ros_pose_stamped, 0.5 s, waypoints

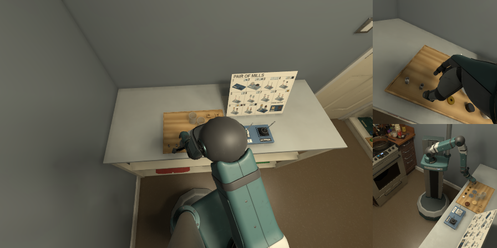R 78 518 75, -30 17 -94, 50 87 0, 35, tips 15 12 125, 15 82 126, 6 44 74. Base. Head 62 62. Camera -30 230 885, 22 42 -88, 88 -47 0
pose: {position: {x: 0.0776, y: 0.5185, z: 0.0752}, orientation: {x: -0.254, y: -0.951, z: -0.043, w: 0.168}}
gripper: {position: 0.0353}
thumb: {thumb_x: 0.0152, thumb_y: 0.0123, thumb_z: 0.1245}
index: {index_x: 0.0148, index_y: 0.0816, index_z: 0.1257}
middle: {middle_x: 0.0058, middle_y: 0.0436, middle_z: 0.0741}
base: {forward: 0.0000, left: 0.0000, turn_left: 0.000}
head: {pan: 1.083, tilt: 1.081}

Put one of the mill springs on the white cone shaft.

pose: {position: {x: 0.0679, y: 0.5227, z: 0.0648}, orientation: {x: -0.244, y: -0.954, z: -0.041, w: 0.169}}
gripper: {position: 0.0163}
thumb: {thumb_x: 0.0152, thumb_y: 0.0224, thumb_z: 0.1247}
index: {index_x: 0.0148, index_y: 0.0667, index_z: 0.1258}
middle: {middle_x: 0.0057, middle_y: 0.0436, middle_z: 0.0742}
